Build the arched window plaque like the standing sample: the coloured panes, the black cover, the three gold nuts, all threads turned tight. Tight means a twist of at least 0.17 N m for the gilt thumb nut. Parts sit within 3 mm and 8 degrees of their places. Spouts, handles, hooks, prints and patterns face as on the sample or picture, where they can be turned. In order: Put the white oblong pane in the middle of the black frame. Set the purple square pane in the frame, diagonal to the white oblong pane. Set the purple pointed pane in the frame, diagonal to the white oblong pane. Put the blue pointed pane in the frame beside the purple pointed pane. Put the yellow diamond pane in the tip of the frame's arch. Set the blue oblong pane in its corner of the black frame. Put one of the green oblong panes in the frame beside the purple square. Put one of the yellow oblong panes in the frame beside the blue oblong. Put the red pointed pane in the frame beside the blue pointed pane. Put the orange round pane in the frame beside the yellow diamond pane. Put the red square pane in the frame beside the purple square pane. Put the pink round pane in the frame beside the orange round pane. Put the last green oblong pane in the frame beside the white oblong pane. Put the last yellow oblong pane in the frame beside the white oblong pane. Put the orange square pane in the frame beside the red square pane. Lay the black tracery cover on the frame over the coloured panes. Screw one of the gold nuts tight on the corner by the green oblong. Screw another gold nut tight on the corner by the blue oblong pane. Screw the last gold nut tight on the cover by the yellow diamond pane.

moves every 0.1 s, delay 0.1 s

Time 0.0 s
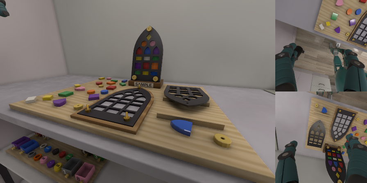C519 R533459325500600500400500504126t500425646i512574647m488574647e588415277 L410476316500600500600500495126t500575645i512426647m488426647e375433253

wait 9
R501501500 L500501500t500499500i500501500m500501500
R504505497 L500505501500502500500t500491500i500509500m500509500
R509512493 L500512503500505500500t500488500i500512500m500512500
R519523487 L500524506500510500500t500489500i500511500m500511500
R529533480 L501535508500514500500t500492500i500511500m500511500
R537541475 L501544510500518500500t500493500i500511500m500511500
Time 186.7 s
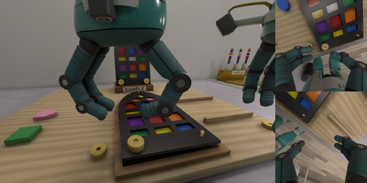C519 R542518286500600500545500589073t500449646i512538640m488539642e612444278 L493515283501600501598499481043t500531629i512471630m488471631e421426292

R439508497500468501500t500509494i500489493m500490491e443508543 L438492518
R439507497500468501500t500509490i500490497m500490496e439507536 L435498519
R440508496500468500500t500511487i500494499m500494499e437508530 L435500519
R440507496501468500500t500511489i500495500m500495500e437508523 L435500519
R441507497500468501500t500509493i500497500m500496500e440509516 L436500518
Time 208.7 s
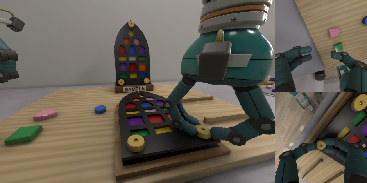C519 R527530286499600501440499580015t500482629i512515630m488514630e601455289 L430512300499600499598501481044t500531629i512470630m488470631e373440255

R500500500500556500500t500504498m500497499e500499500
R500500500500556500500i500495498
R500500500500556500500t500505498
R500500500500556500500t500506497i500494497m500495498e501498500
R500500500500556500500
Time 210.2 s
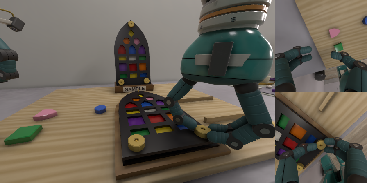C519 R527529287499600501561501420015t500483629i512515631m488514630e601454289 L430511300499600499598501481044t500531629i512470630m488470631e373440255

R500500500500556500500
R500500500500556500500e500499500
R500500500500556500500
R501500500500556500500
R501499500500556500500e501498499
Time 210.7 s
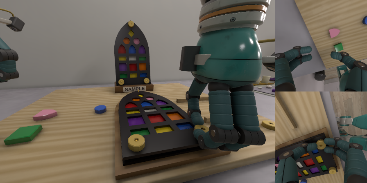C519 R527529287500600500461500408015t500483629i512515631m488514630e601455289 L430511300499600499598501481044t500531629i512470630m488470631e373440255

R500499500500556500500
R500500500500556500500
R500500500500552500500e500499500
R500500500500533500500
hold
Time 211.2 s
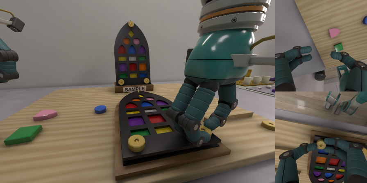C519 R527529287499600500407499464015t500483629i512515631m488514630e601454289 L430511300499600499598501481044t500531629i512470630m488470631e373440255

R500500500500502500500
hold
hold
R500500500500498500500t500504498i500495498m500497499
R500500500500496500500t500502499i500498499m500499499
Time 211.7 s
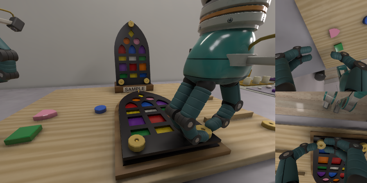C519 R527529287499600500407499463015t500483629i512515631m488514630e601454289 L430511300499600499598501481044t500531629i512470630m488470631e373440255

R500500500500492500500t500499500i500501500m500501500
R500500500500487500500t500498500i500502500m500502500
R500500500500476500500t500496500i500504500m500504500
R500500500500464500500
R500500500500454500500e499498500
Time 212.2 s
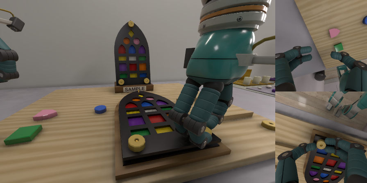C519 R527529287499600500432499426022t500479629i512518631m488518630e601455289 L430511300499600499598501481044t500531629i512470630m488470631e373440255

R500500500501448500500t500501500i500502500m500502500
R499499500501445500500t500501500m500502500
R500500499500444500500e499500500
R500500500500445500500t500500501
R500500500500444500500
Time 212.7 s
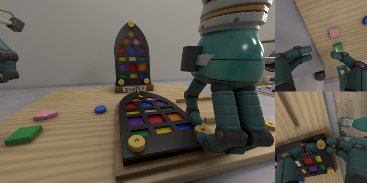C519 R527529287499600501528501404024t500479629i512520631m488520630e601454289 L430512300499600499598501481044t500531629i512470630m488470631e373440255

R500500500500444500500e499499500
R500500500500444500500
R500500500500445500500
R500500500500444500500e499500500
R500500500500444500500
